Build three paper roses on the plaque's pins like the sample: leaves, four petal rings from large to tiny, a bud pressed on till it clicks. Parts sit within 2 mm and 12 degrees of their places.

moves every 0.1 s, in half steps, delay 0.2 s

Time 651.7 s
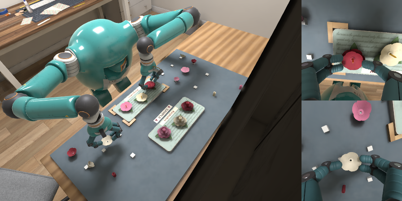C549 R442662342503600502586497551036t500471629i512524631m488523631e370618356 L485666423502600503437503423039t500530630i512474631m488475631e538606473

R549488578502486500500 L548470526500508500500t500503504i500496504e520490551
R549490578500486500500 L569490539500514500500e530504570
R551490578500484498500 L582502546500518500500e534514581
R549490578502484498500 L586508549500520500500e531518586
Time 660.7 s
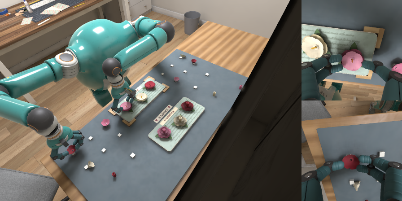C549 R406664335502600503568497573027t500475629i512522630m488517630e340616368 L456666389507600500440504420042t500532630i512472631m488473630e505605442

R537490538500506500500 L518474522500474500500
R537492538500506500500e518494492 L526482530502466502500
R538494541500506500500 L531488537502464502500
R538494541500508498500 L534494542500462500500
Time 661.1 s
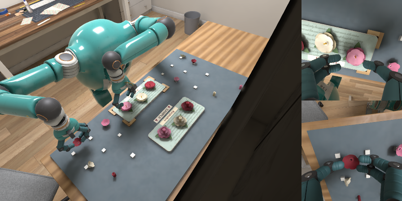C549 R413661342502600502571497571027t500475629i512522630m488517630e343616366 L458660392507600500450504413046t500532630i512469631m488469630e507602445

R537496538500508500500 L536498544500462500500e539480539
R537496538500508500500 L536500544502462500500
R538496541500508500500 L538500545502462500500
R538494541500510498500 L537500547500464500500
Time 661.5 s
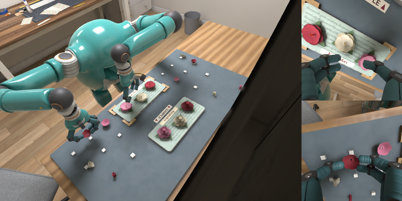C549 R421659351502600502574497567027t500476629i512522630m488517630e348615364 L465658400505600502476503403046t500532630i512469631m488469630e515598452

R539494539500510498500 L537500547500464500500
R537494538502510500500 L538500545502462502500
R537496538502508500500 L538500545502462502500
R539496539500510500500 L538500545500462500500
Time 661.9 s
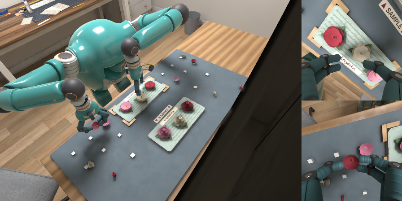C549 R429658359503600502579496561027t500476629i512522630m488517630e355615361 L473658410504600503504503400046t500532630i512469631m488469630e524596461

R538496541500510500500 L538500545500464500500
R536494540500510500500 L538500545500464500500e527490555
R536496540500510500500 L538500545500462500500
R536496540500510500500 L536500544500462500500
